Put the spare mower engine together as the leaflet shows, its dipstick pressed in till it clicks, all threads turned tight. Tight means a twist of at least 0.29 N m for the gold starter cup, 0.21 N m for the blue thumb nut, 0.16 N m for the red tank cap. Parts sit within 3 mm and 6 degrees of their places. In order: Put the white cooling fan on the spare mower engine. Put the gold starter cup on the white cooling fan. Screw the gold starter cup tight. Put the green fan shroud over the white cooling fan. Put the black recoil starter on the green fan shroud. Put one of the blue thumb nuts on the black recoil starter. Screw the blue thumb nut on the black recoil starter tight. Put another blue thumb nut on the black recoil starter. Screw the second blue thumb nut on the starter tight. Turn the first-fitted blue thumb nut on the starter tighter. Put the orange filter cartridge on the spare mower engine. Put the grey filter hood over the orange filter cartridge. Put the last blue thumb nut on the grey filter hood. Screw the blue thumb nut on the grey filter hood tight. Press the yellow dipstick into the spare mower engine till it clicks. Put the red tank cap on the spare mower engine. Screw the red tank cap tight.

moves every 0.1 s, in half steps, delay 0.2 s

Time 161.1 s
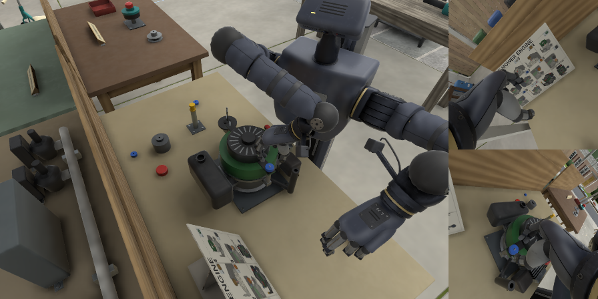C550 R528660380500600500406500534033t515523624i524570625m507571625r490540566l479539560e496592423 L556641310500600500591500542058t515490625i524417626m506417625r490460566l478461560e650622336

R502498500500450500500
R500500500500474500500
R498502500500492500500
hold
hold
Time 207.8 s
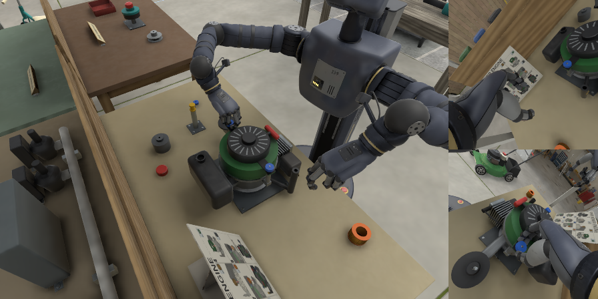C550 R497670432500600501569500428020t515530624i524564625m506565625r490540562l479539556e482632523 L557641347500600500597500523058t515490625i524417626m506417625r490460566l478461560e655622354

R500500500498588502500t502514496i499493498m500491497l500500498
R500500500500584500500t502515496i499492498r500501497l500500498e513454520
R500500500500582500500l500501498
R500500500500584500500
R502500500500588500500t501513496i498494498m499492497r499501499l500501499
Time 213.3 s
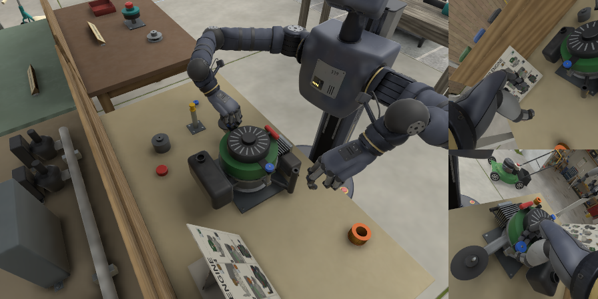C550 R497670432500600500584500446024t515527625i523567625m506565626r489540566l478539559e481635519 L557641347500600500597500523058t515490625i524417626m506417625r490460566l478461560e655622354

R500500500500502500500t501508498i500496499m500496499r500500497
Rt501510497i499495499m500494498r500500497l501501498
R502498500500502500500t501513497i499494499m500493498r500500497l501501498
Rt501513496r500500497l500500498
Rt502515495i499492498m500492497r500500497l500500498
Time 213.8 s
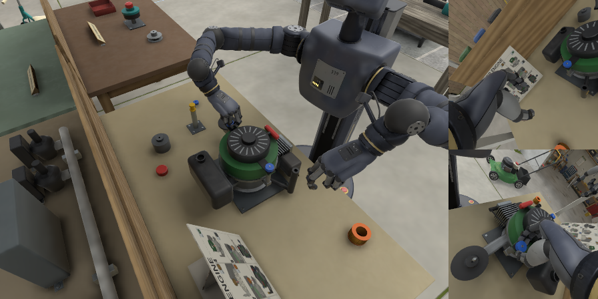C550 R496671432500600500584500445020t515530624i523566625m506565625r490540562l479540556e481635519 L557641347500600500597500523058t515490625i524417626m506417625r490460566l478461560e655622354

R500500500500508500500t502516495l500500498e501492508
R500500500500536500500i499492498r500501498l500501498e503484535
R502500502500564500500t502517495m500492497r500501498l500501498
R502498502500574500500t503518494i499491497m499491497
R500498500500566500500t504519494r499501499
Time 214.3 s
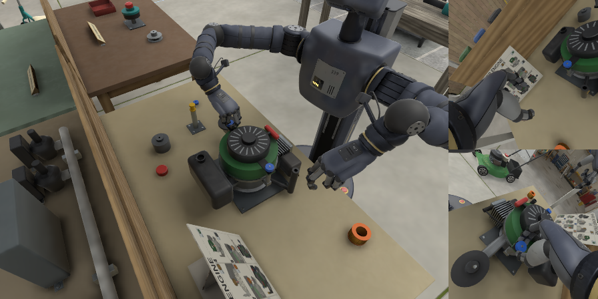C550 R496671432500600500571500430019t514530624i524565625m506564625r490540558l479541553e482633522 L557641347500600500597500523058t515490625i524417626m506417625r490460566l478461560e655622354

R500500500500540500500t505522493i498490497m499489496l500501499
R500498500i498490497m500489496r499501499
Rt506522493r500502499
Ri498489497
hold
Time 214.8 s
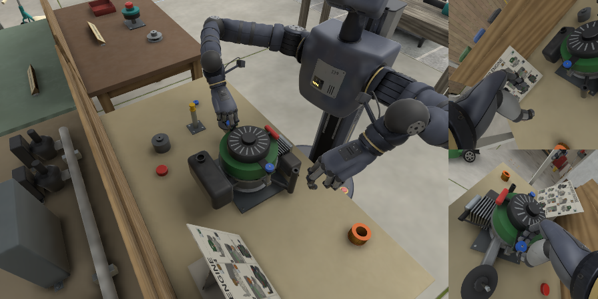C550 R497671432500600500539500408019t513531624i524564625m506564625r490542556l478542551e483631532 L557641347500600500597500523058t515490625i524417626m506417625r490460566l478461560e655622354

hold
hold
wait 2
R502500500500516500500
R502500500500532500500
R502500500500538500500t506523492
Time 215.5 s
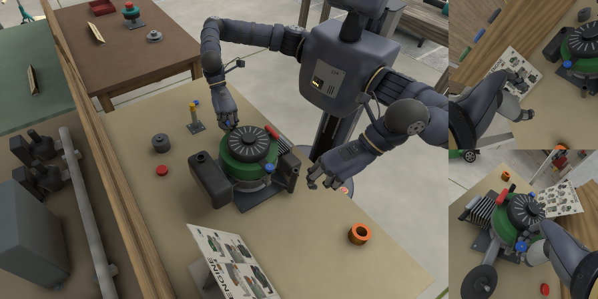C550 R496671432500600500538500407019t514530624i524564625m506564625r490543556l478542551e483631532 L557641347500600500597500523058t515490625i524417626m506417625r490460566l478461560e655622354

R502500500500538500500e506478513
R504500501500538502500
R504500501500534502500
R502498500500522500500t508523492
R502498500
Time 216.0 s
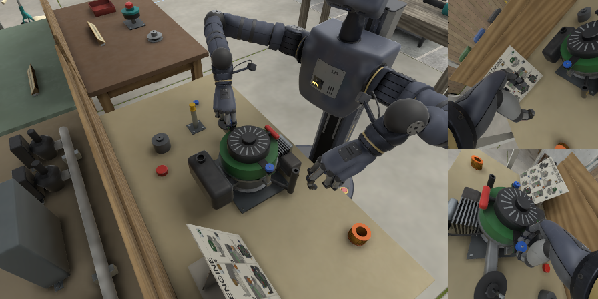C550 R497671432499600500504500400019t513530624i524564625m506564625r490543556l478542551e484626535 L557641347500600500597500523058t515490625i524417626m506417625r490460566l478461560e655622354

hold
hold
hold
Rt510523492
hold
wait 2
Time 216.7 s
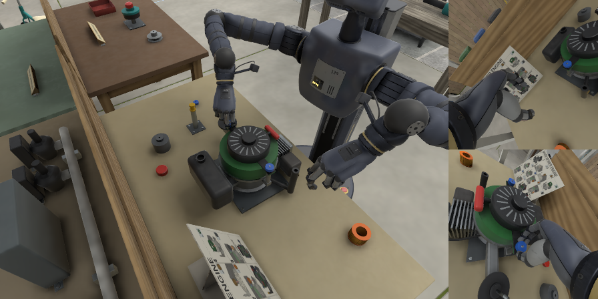C550 R497670432500600500498500400019t513530624i524564625m506564625r490543556l478542551e484625535 L557641347500600500597500523058t515490625i524417626m506417625r490460566l478461560e655622354

R504500501500516500500
R504500501500532500500
R504500499500538500500
R504500499500538500500
R502500498500538500500
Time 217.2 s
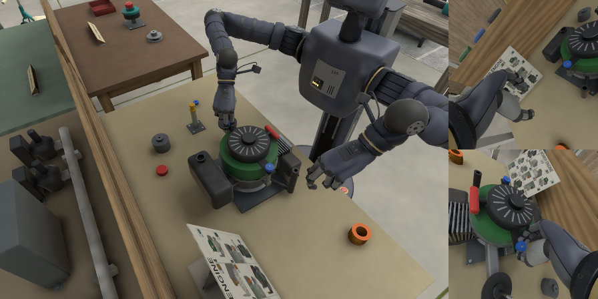C550 R497671432500600500486500401019t514530624i524564625m506564625r490543556l478542551e484624535 L557641347500600500597500523058t515490625i524417626m506417625r490460566l478461560e655622354

R502500498500536500500
R502498498500524500500
Rt511523492i498489496e503486494
hold
hold
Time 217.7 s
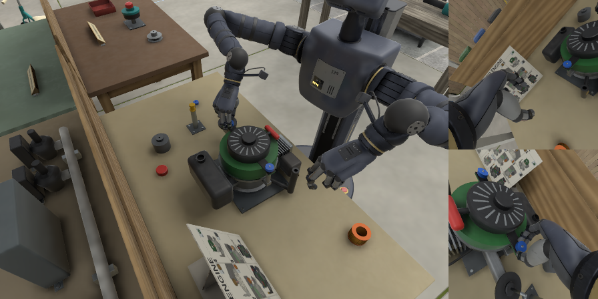C550 R497670432500600500457500410019t513530624i524564625m506564625r490543556l478542551e485622532 L557641347500600500597500523058t515490625i524417626m506417625r490460566l478461560e655622354

hold
hold
hold
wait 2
R502500498500516500500
R502500498500532500500
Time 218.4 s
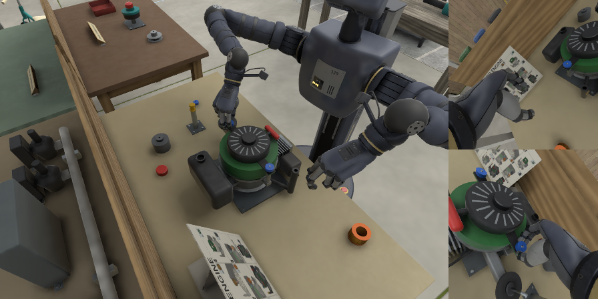C550 R497670432500600500456500410019t514530624i524564625m506564625r490543556l478542551e485620532 L557641347500600500597500523058t515490625i524417626m506417625r490460566l478461560e655622354

R502500498500538500500t512524491
R503498496502540500500
R503498496502540500500
R503500496500536500500
R503498496500522500500t509523492i498488496
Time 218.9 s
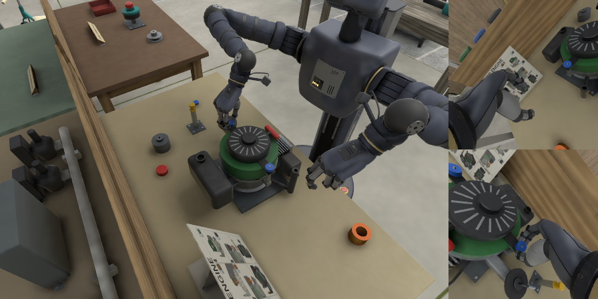C550 R497671432500600501432500427019t516530624i524564625m506563625r490543556l478542551e485618527 L557641347500600500597500523058t515490625i524417626m506417625r490460566l478461560e655622354

hold
hold
R503498496500516500500
R503500496500532500500
R503500496500538500500e506480462
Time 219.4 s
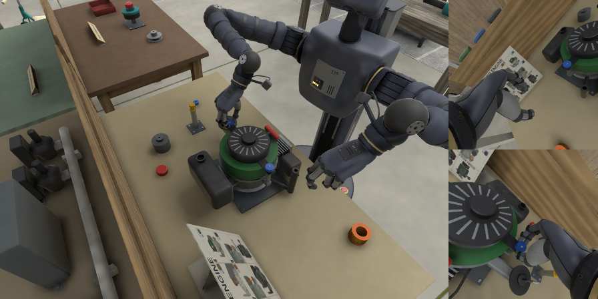C550 R497671432500600501422500438019t516530624i524564625m506563625r490543556l478542551e485616523 L557641347500600500597500523058t515490625i524417626m506417625r490460566l478461560e655622354

R501498496500540500500
R501498496500540500500
R500500500500536500500t502521492m499488495
R500498502500522502500t500520493
hold
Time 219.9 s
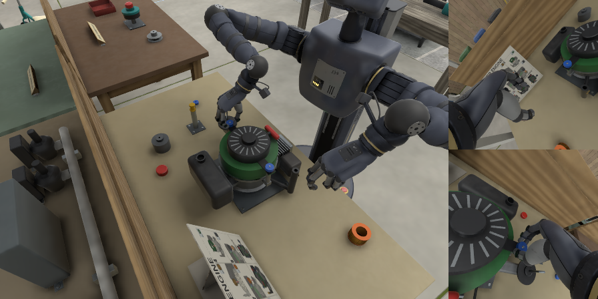C550 R497671431501600500405501468016t522532624i523562624m506564625r490543556l478542551e487612513 L557641347500600500597500523058t515490625i524417626m506417625r490460566l478461560e655622354

hold
R499500504500516500500t501520492i499491497
R497500504500530500500
R497500504502534500500
R497498504502534500500e509490471
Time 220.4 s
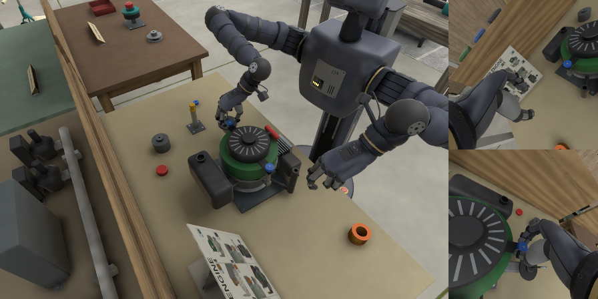C550 R497671431500600500402500481017t518532624i523561624m505565625r490543556l478542551e487612509 L557641347500600500597500523058t515490625i524417626m506417625r490460566l478461560e655622354

R499498506500536500500t503522493i498494498
R499500506500534500500e512484476
R499500506500520500500
R499500508502508500500
R499500508t505522492i499494498m500485494
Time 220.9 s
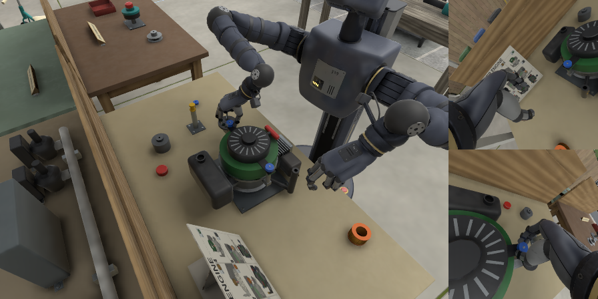C550 R497670430500600500401500511017t515531624i523560624m506566626r490543556l478542551e490609501 L557641347500600500597500523058t515490625i524417626m506417625r490460566l478461560e655622354

hold
R499500508500504498500
R499500508500514498500e509484493
R499500508500522500500e518472487
R499500508502516500500e511482492
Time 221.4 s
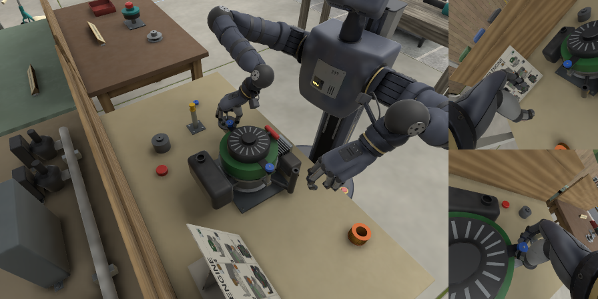C550 R497670430500600500401500514018t515531624i523560624m507566626r490543556l478542551e490609500 L557641347500600500597500523058t515490625i524417626m506417625r490460566l478461560e655622354

Re505494497
Rt499518493m498484493
R502500510500502500500
hold
Rt498517493
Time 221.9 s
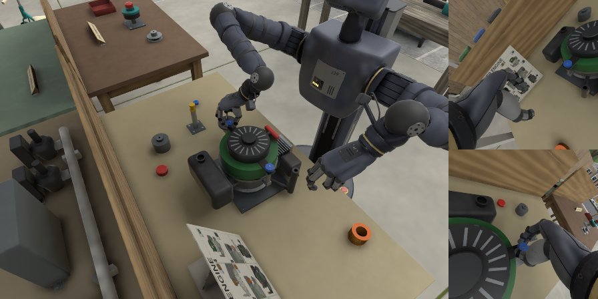C550 R496670430500600500403500523014t520534623i523559624m506566625r490543556l478542551e493605498 L557641347500600500597500523058t515490625i524417626m506417625r490460566l478461560e655622354

Rt498513495i500497499m500488495
Rt499505499i500499500m500496499
R502498510t500499500i500501500m500501500
Rt500498500i500502500m499502500
Rt500498500i500503500m499503500
R501500506t499497500i499504500m500504500
Rt496493500i499507500r500498504l501498503
Rt494492501i500508501m501501500r500499504l500499503
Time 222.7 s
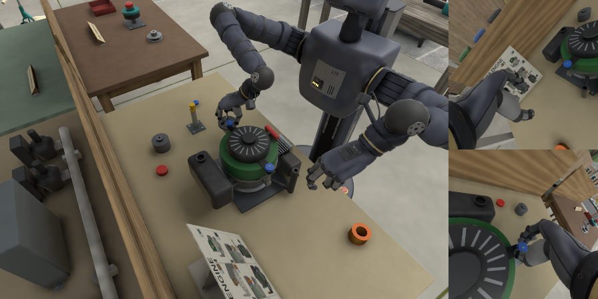C550 R497670431500600500403500524020t521530624i524562624m506568626r490543556l478542551e493605498 L557641347500600500597500523058t515490625i524417626m506417625r490460566l478461560e655622354

Rt494492500i500507501r500498507l500499504
Rt497497501i501503501r500500504l500499502
Rt499500500r500500504l501497504
Rt501502500i500499500r500500502l501498503
Ri500499500r500500502l501499503
